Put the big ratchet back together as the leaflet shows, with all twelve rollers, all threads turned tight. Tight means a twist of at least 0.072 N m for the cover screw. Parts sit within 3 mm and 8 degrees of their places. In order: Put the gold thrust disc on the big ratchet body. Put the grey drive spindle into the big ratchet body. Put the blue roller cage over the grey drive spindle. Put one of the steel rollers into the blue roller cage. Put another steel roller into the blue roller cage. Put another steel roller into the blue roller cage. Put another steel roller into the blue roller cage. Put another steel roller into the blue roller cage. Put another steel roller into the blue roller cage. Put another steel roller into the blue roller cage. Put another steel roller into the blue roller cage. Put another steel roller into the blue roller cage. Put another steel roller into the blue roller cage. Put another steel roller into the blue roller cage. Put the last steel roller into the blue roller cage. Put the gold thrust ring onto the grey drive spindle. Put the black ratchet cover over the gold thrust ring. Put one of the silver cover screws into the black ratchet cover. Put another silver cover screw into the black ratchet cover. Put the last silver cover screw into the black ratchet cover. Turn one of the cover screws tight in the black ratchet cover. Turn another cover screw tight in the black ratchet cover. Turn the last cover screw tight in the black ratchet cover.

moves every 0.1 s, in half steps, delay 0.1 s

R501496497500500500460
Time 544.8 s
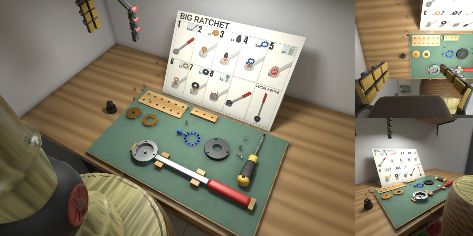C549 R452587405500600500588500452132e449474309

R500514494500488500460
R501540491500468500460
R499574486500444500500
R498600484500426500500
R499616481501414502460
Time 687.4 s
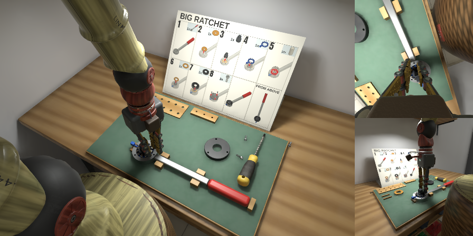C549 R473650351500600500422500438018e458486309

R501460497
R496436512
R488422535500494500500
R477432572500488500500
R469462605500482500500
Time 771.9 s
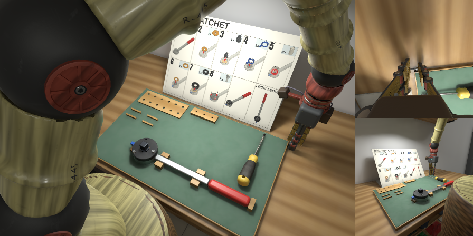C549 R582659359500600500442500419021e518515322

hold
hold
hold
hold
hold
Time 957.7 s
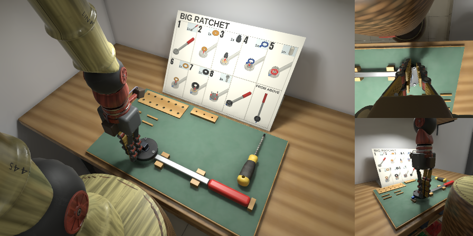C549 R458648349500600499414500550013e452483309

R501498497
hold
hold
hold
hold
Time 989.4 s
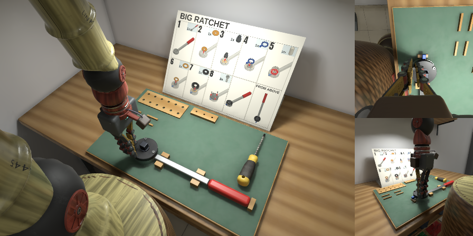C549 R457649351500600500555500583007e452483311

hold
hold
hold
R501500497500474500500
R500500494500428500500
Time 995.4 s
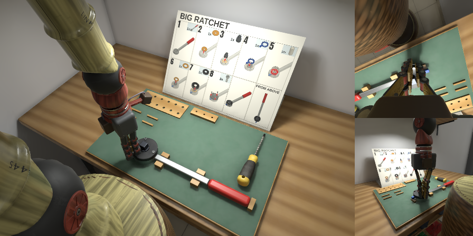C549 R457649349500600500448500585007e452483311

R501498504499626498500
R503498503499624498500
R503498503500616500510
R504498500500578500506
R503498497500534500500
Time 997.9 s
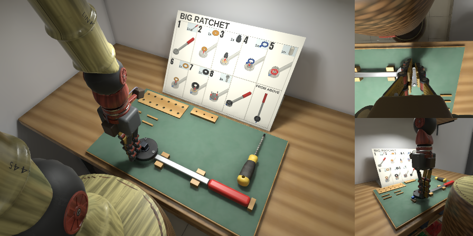C549 R458648349500600499413500550008e452483310

R501500502502548499500
R499500503502592499500
R498500505500620500500
R500498504500624500500
R500498504500626500500
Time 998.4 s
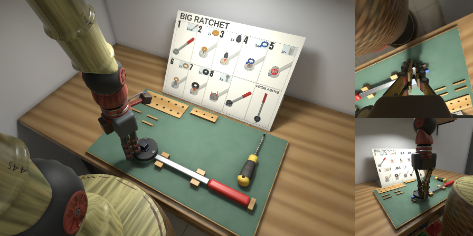C549 R457649349500600500448500586007e452483310

R501498504499626498500
R503498503499626498500
R505498502500618500510
R504498500500578500507
R503498497500534500500
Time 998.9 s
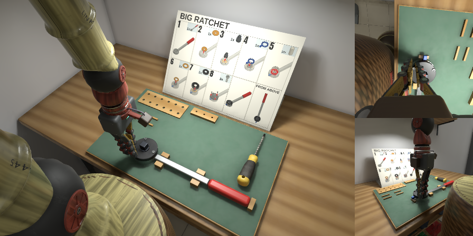C549 R457648351500600500548500587007e452483311

hold
R501500497
hold
R500500500499494498500
R499500498500462500500
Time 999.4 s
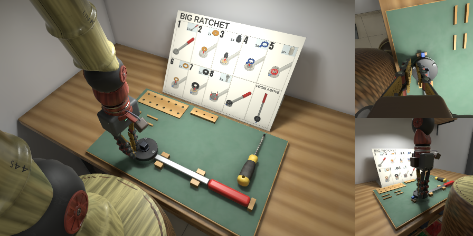C549 R458648351500600500561500579014e452483311

R499500496500426500500
R500500494501406502500
R499500492500400500500
R499500492498400501500
R499500492498398501500
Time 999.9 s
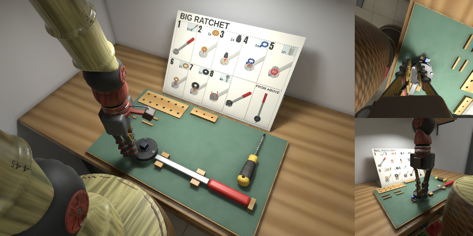C549 R458648351500600500507500600014e452483310

R501500491501400502500
R503502490501406502500
R502502493500438500500
hold
hold
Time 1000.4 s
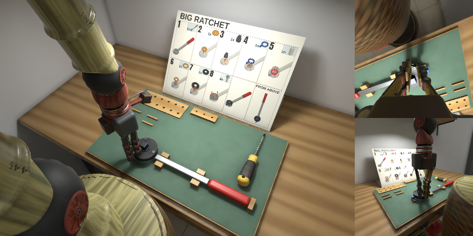C549 R458648349500600500434500576014e452483310

R501500497
hold
hold
R501502497500500500500
R501502497500500500493
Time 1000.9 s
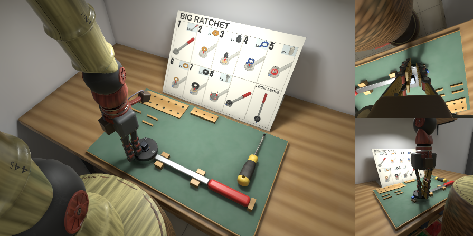C549 R458648349500600500433500574014e452483310

R501502497500500500486
hold
hold
hold
hold
hold
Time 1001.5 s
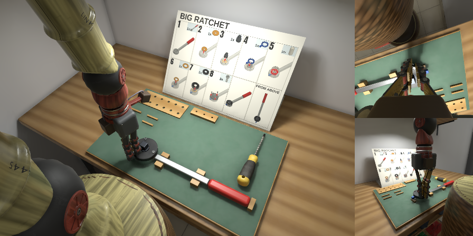C549 R458648349500600500432500574008e452483310

hold
hold
hold
R502500499500524500500
R500500500500562500500
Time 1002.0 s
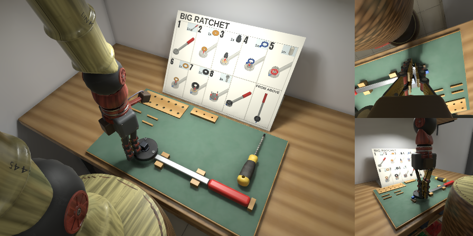C549 R458649349500600500433500574007e452483310

R501500502500592500500
R501500502500604500500
R501500504500608500500
R503500503500608500500
R505500502500586500510
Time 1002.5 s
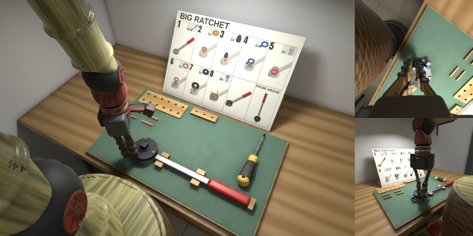C549 R457648350500600500505500600008e452483311

R506500500499548498507
hold
hold
hold
hold
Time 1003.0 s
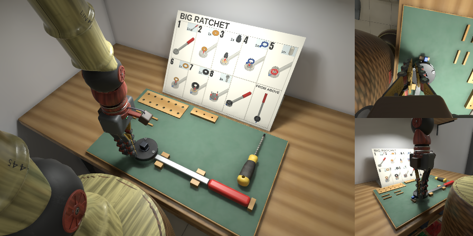C549 R457648351500600500533500594010e452483311

hold
hold
R506500493500480500500
R507502491500442500500
R507502491500410500500
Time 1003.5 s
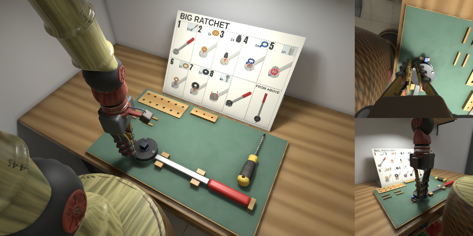C549 R457648351499600500524500597014e452483311

R508502493501398497500
R507502495501396497500
R504502494500396500500
R502502493500418500486
R499502492500456500500
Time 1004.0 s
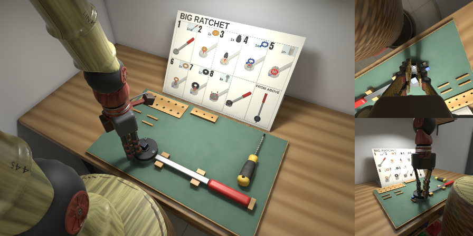C549 R458648350500600500442500581014e452483310

hold
hold
hold
hold
hold
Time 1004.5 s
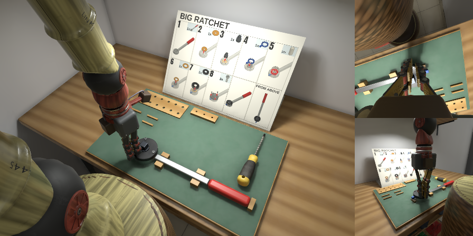C549 R458649350500600500433500574008e452483310

hold
hold
hold
R499500498500520500500
R497500499500556500500
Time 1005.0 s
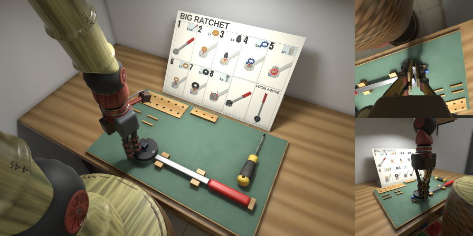C549 R458649350500600500433500574007e452483310

R498500501500586500500
R499500503500598500500
R499500503500602500500
R501500502500602500500
R503500501500582500500
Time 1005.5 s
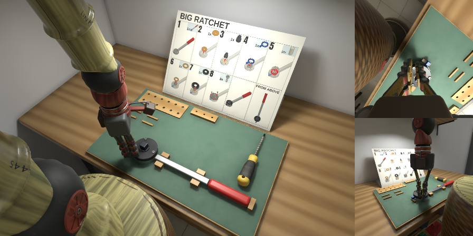C549 R457648350500600500499500600008e452483311

R502500499500544500500
R503500497500516500500
hold
hold
R503500497500502500510
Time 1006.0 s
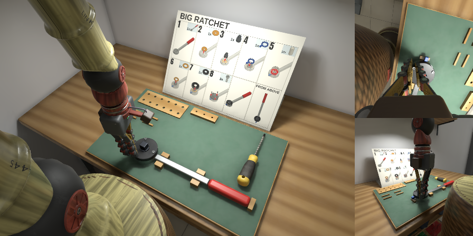C549 R457649351500600500526500596007e452483311

R503500497500502500509
hold
hold
hold
hold
R501492497
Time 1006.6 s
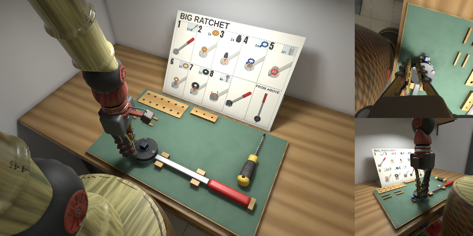C549 R457648351500600500526500596016e452483310

R501476497
R499450496
R496422489
R485406474500500500540
R473400455500500500540
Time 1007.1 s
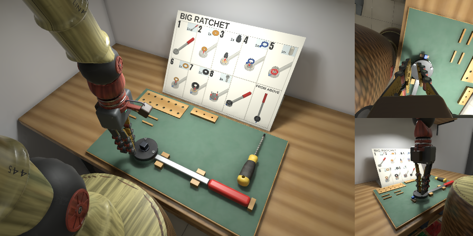C549 R457640350500600500527500596016e450479300

R468412446500502500540e483482360
R474432452498502501540
R484458470496500501540
R494480490498500501540
R499494498498500501540
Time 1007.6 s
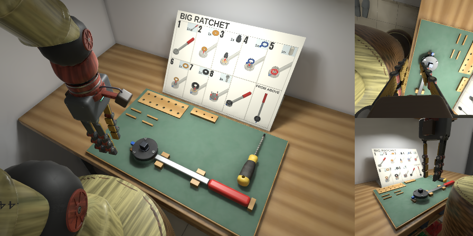C549 R451621339501600501527499596038e447475270

R502498499499500503534
hold
hold
hold
hold
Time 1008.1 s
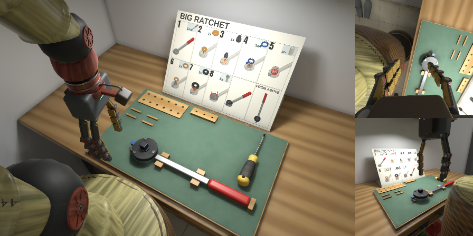C549 R451621339500600500527500596081e447474270

hold
hold
hold
hold
hold
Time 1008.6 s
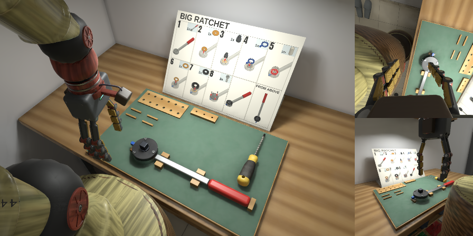C549 R451621339500600500527500596080e447474270

hold
hold
hold
hold
hold
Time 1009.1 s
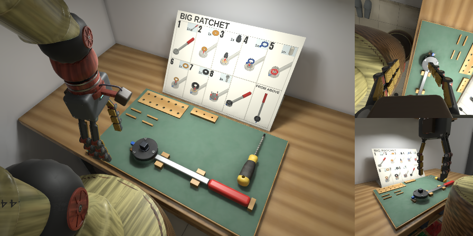C549 R451621339500600500527500596080e447474270

done
